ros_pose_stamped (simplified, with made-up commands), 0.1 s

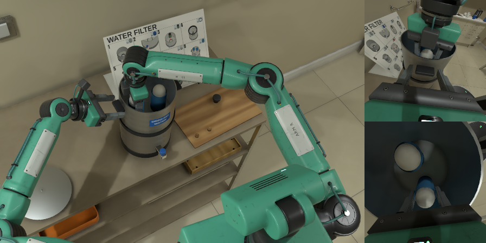R 657 104 249, 0 0 -100, -100 1 0, 53. L 645 176 275, 15 -87 -47, -99 -17 0, 64. Base. Camera -99 349 1374, 48 -27 -84, -36 -93 10
right_pose: {position: {x: 0.6566, y: 0.1041, z: 0.2491}, orientation: {x: -0.703, y: 0.711, z: 0.000, w: 0.001}}
right_gripper: {position: 0.0529}
left_pose: {position: {x: 0.6451, y: 0.1757, z: 0.2750}, orientation: {x: 0.654, y: -0.552, z: 0.394, w: 0.335}}
left_gripper: {position: 0.0640}
base: {forward: 0.0000, left: 0.0000, turn_left: 0.000}

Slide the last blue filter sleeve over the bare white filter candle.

right_pose: {position: {x: 0.6566, y: 0.1046, z: 0.2481}, orientation: {x: -0.703, y: 0.711, z: -0.001, w: 0.001}}
right_gripper: {position: 0.0669}
left_pose: {position: {x: 0.6452, y: 0.1759, z: 0.2750}, orientation: {x: 0.654, y: -0.552, z: 0.394, w: 0.335}}
left_gripper: {position: 0.0698}
